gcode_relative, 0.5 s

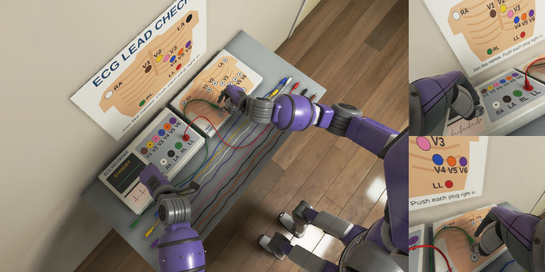R 631 -98 99, 32 36 -88, 70 -72 -4, 8, tips 14 31 125, 15 63 126, 6 44 74, -10 40 66. L 623 230 129, 21 -18 -96, -98 1 -21, 5, tips 15 -32 124, 16 -62 125, 6 -43 74, -10 -40 66. Base. Camera 401 243 1054, 20 -21 -96, -75 -66 -1

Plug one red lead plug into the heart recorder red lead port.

T1 G91 G1 X7.3 Y-1.3 Z-0.8 A-2.1 B2.2 C-11.2 S7.2
T2 G91 G1 X-11.7 Y76.2 Z-9.7 A17.8 B-1.9 C-11.1 S5.3
